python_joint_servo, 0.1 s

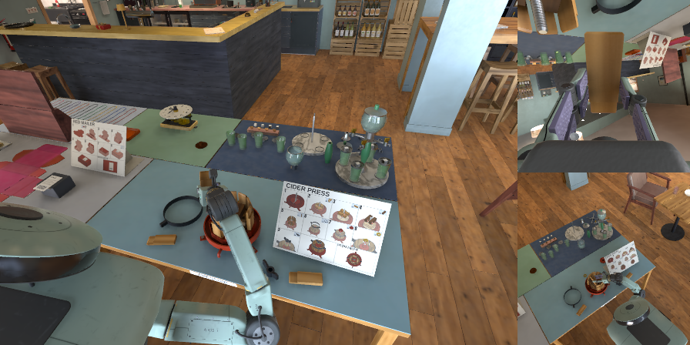R joints 83 71 -39 129 -80 78 19, 642 -79 313, 72 53 -44, -50 84 19, 41. Torso joints 607. Base. Camera -30 -437 952, 76 19 -62, 21 -98 -4
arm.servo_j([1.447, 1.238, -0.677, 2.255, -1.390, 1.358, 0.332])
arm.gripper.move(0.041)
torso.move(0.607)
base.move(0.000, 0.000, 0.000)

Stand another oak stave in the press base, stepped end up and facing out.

arm.servo_j([1.463, 1.210, -0.672, 2.261, -1.382, 1.360, 0.305])
arm.gripper.move(0.032)
